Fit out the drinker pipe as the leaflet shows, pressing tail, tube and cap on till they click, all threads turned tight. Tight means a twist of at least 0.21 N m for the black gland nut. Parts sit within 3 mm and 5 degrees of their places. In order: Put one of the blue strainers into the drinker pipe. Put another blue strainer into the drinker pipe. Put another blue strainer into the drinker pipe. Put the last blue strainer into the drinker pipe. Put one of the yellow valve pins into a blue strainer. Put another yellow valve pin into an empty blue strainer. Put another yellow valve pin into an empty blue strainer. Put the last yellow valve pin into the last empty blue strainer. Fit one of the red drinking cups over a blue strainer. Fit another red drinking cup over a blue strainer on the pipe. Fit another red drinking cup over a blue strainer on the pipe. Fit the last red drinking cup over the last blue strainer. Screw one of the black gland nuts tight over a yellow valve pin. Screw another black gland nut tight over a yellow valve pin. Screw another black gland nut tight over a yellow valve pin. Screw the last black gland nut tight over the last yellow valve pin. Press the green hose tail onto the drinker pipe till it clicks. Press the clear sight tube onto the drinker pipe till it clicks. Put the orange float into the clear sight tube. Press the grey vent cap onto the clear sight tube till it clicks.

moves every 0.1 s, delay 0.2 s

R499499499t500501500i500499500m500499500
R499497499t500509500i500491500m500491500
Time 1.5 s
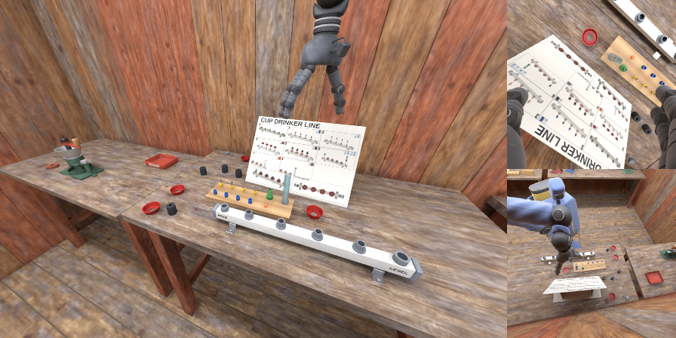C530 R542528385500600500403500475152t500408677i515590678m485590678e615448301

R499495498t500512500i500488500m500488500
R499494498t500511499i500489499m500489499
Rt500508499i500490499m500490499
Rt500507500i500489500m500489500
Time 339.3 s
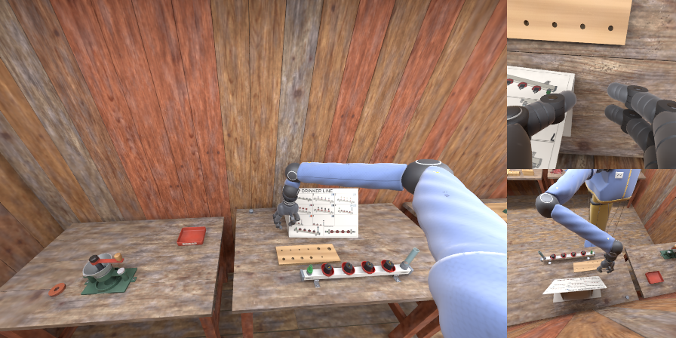C530 R535693427500599511400501493041t500467677i515531678m485531678e622577369

R451509540
R455510545502500500500
R460510550503500500500
R466509554e440510516
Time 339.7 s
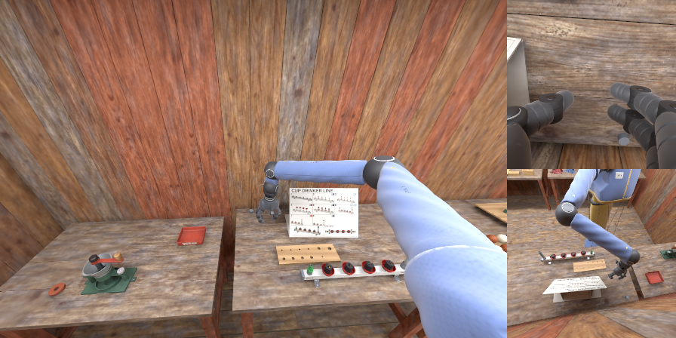C530 R515697441499599513400500493043t500466677i515532678m485532678e604579377

R470509557503500500500e439512512
R474511552e440516508
R478516544503500500500e443518504
R486517530
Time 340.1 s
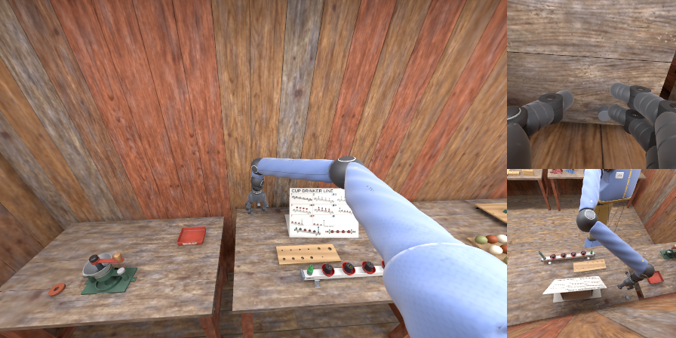C530 R499702463499599515400500493043t500466677i515532678m485532678e578584383

R493516515503500500500
R499509505
hold
hold
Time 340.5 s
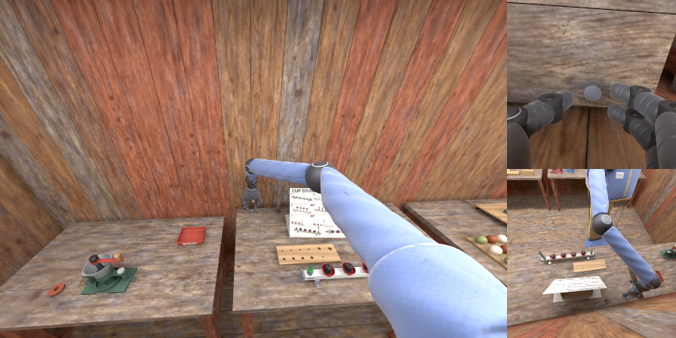C530 R492710477499599516400500493043t500466677i515532678m485532678e561589384

hold
hold
hold
R499504500t500506500i500495500m500495500
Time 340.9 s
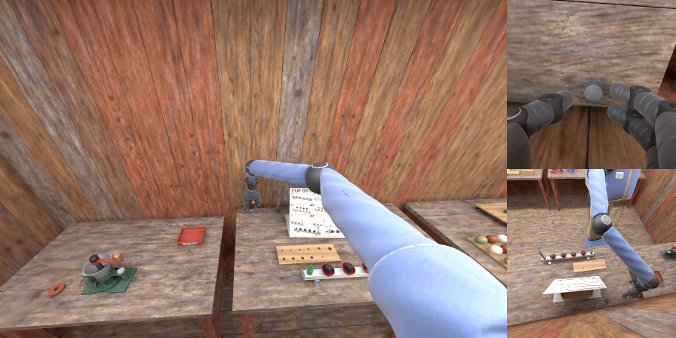C530 R492711478499598518400500493043t500466677i515532678m485532678e560590384

R500510502
R499513503t500506500i500495500m500495500
R499512503t500506500i500495500m500495500
R500511502t500506500i500495500m500495500
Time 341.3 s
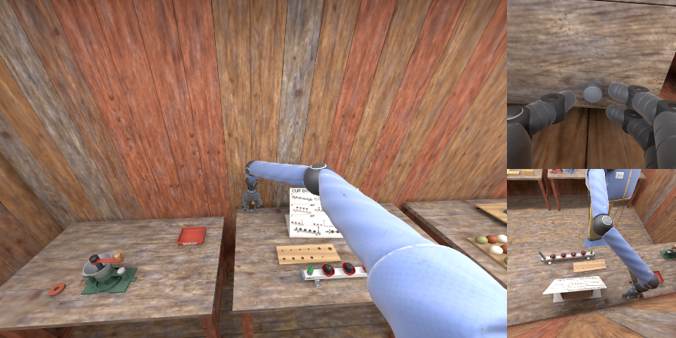C530 R492714479499598517400500493035t500471677i515528678m485528678e558593384

R500509500t500506500i500495500m500495500
R499504499t500506500i500495500m500495500
Rt500506500i500496501m500495500
Rt500500499i500501501m500495500
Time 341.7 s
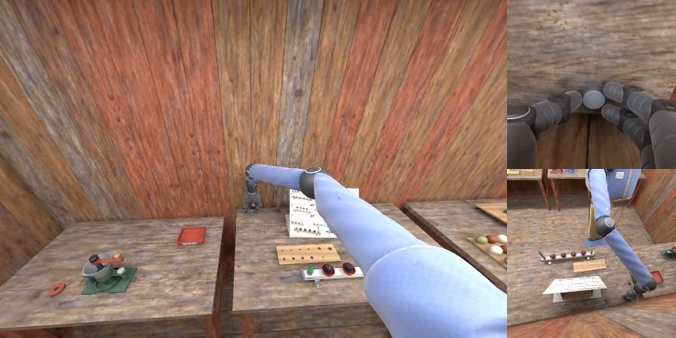C530 R492719480499598517400500493022t500478677i515523678m485523678e555595383

R501502499t500503499i500499500m500498499
Rt500505498i500498499m500497499
Rm500499498
Rm500497499
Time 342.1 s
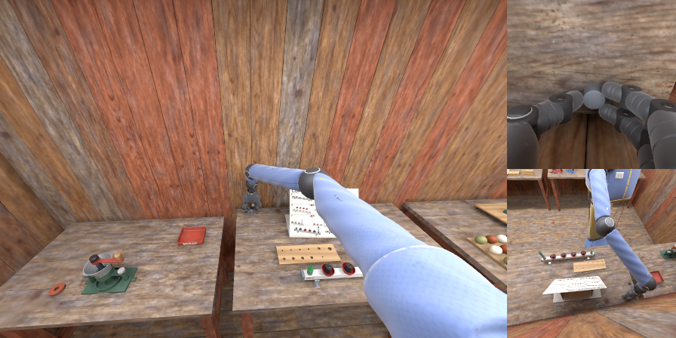C530 R492719480498598517400500493020t500479677i515522678m485521678e555595383

hold
hold
R501502498
R501503498
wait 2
R502497497
R505491494
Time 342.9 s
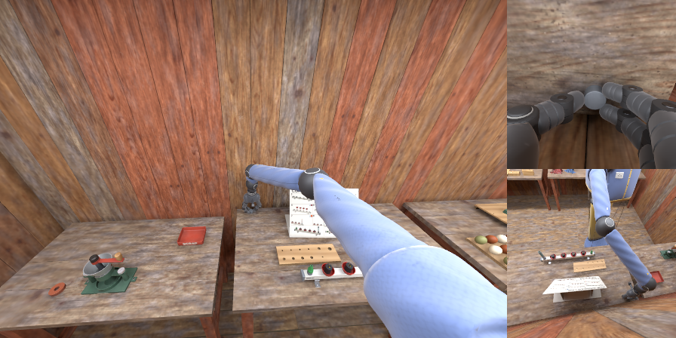C530 R492719480498598517400499493019t500480677i515522677m485522678e555595383

R511485484
R520482472
R530483460e557489496
R535483452
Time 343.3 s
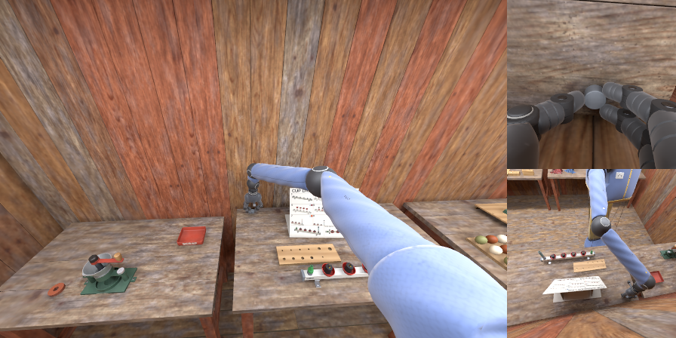C530 R497715474499598518400500493019t500480677i515523678m485522678e569592383

R537484449
R538485449
R537486450
R538485450e554491480
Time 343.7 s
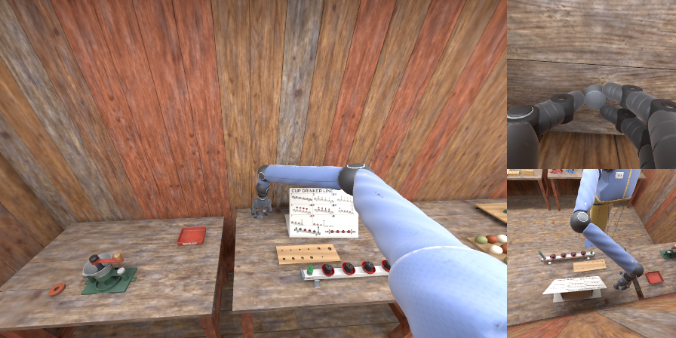C530 R510709457499598519400500493019t500480677i515523678m485522678e590588380

R541485451e554490477
R543484453e552490475
R546485456e553491471
R548484459e551490469
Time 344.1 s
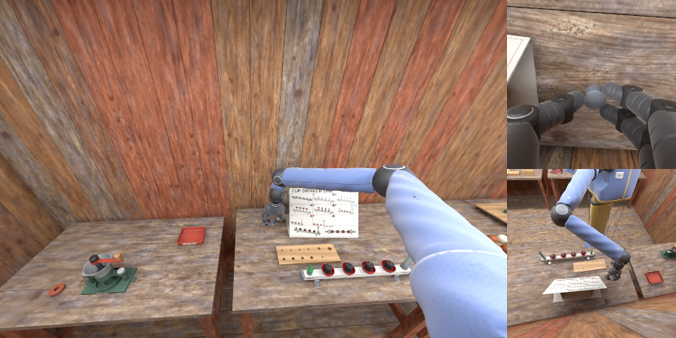C530 R528703437499598519400500493019t500480677i515523678m485522678e615584371

R550484462e550490466
R552484464e550490462
R554484468e549490459
R555485470e545489458
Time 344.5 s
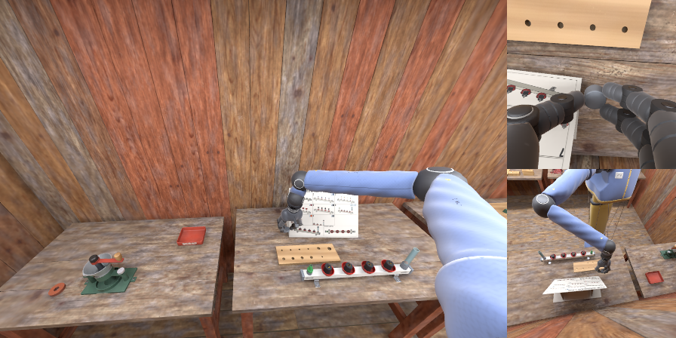C530 R552696419499598519400500493019t500480677i515523678m485522678e643579354

R557485473499500500500e545488454
R557484476
R558484478
R558485479
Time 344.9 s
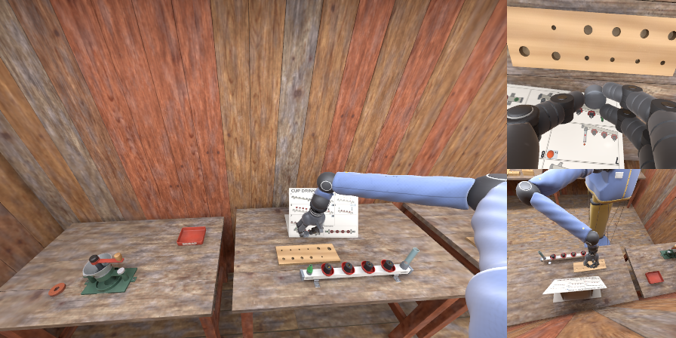C530 R573691409499598519400500493019t500480677i515523678m485522678e658575340

R558485480
R558485480
R558484480
R557485480
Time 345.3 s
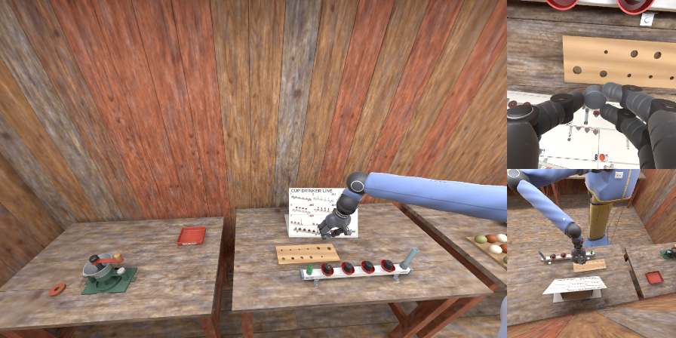C530 R598685402499598518400500493019t500480677i515523678m485522678e674571319

R558485480
R558485480
R558485480500500500500
R558485480
